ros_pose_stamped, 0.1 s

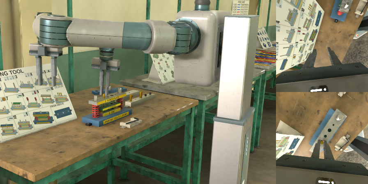R 509 36 139, 5 2 -100, -96 -28 -5, 14. L 614 323 229, 0 0 -100, -96 -28 0, 49. Base. Camera -403 1490 579, 43 -87 -24, -89 -45 3
right_pose: {position: {x: 0.5086, y: 0.0362, z: 0.1392}, orientation: {x: -0.800, y: 0.599, z: -0.015, w: 0.022}}
right_gripper: {position: 0.0144}
left_pose: {position: {x: 0.6141, y: 0.3233, z: 0.2291}, orientation: {x: -0.801, y: 0.598, z: 0.001, w: 0.001}}
left_gripper: {position: 0.0491}
base: {forward: 0.0000, left: 0.0000, turn_left: 0.000}

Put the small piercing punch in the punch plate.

right_pose: {position: {x: 0.5097, y: 0.0362, z: 0.1273}, orientation: {x: -0.800, y: 0.599, z: -0.015, w: 0.022}}
right_gripper: {position: 0.0000}
left_pose: {position: {x: 0.6141, y: 0.3234, z: 0.2290}, orientation: {x: -0.801, y: 0.598, z: 0.002, w: 0.001}}
